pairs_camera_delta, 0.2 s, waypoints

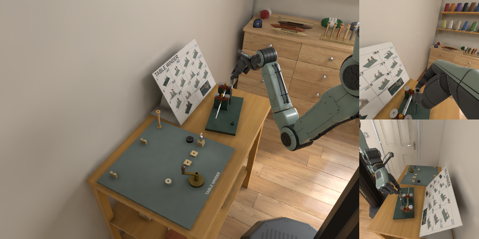R 269 -223 1402, -46 54 71, 29 -66 70, 5, tips 20 38 148, 21 70 150, 8 55 76, -14 51 67. Base. Camera 976, -2 -75 -66

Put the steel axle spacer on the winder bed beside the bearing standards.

position x=+3 y=+3 z=+6 rotation rx=+0.2 ry=+0.3 rz=+0.1 grip=-5 thumb thumb_x=+1 thumb_y=+14 thumb_z=-4 index index_x=+2 index_y=-13 index_z=-4 middle middle_x=+0 middle_y=+0 middle_z=+0 ring ring_x=+0 ring_y=+0 ring_z=+0 | base forward=+0 left=+0 turn_left=+0.0
